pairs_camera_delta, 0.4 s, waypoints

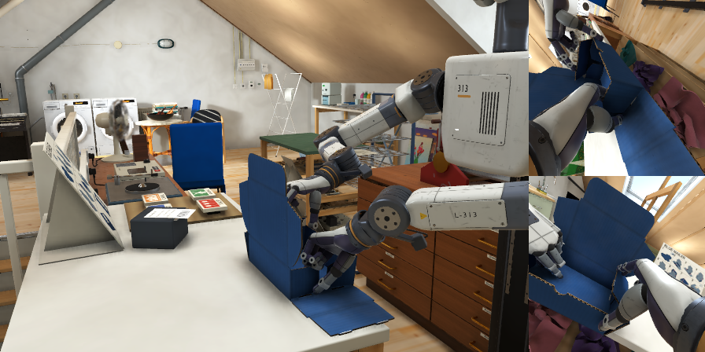R 65 112 1041, -33 93 -17, -80 -37 -47, 96, tips 15 -13 122, 24 108 123, 6 106 125, -10 41 66, -21 39 60. L 101 213 867, -47 88 3, 34 22 -92, 25, tips 15 -44 123, 20 -102 125, 5 -65 120, -10 -41 64, -21 -39 59. Base. Camera 1264, -3 -98 -22

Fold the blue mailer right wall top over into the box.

R: position x=-2 y=+3 z=-1 rotation rx=+0.1 ry=+0.0 rz=-0.1 thumb thumb_x=-1 thumb_y=+3 thumb_z=+1 index index_x=+1 index_y=-1 index_z=+0 middle middle_x=+0 middle_y=+0 middle_z=-1 ring ring_x=+0 ring_y=-1 ring_z=+1 little little_x=+0 little_y=+0 little_z=+1 | L: position x=+0 y=+13 z=+0 rotation rx=-0.3 ry=+0.6 rz=-1.3 grip=-12 thumb thumb_x=+3 thumb_y=-7 thumb_z=-2 index index_x=+4 index_y=-11 index_z=-4 middle middle_x=+0 middle_y=+0 middle_z=+1 ring ring_x=+0 ring_y=-1 ring_z=+1 little little_x=+1 little_y=+1 little_z=+1
